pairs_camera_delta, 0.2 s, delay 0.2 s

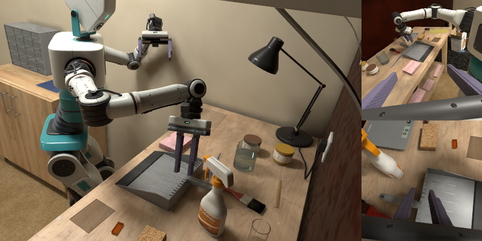R 10 157 859, -13 99 2, -91 -12 40, 35. L -121 -297 1279, 4 83 -55, -100 0 -7, 128. Camera 1525, 8 -87 -48

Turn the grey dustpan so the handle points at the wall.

R: position x=-15 y=-50 z=-3 rotation rx=+2.8 ry=+0.6 rz=-15.5 grip=+56 | L: position x=+0 y=+0 z=+0 rotation rx=+0.0 ry=+0.0 rz=-0.1
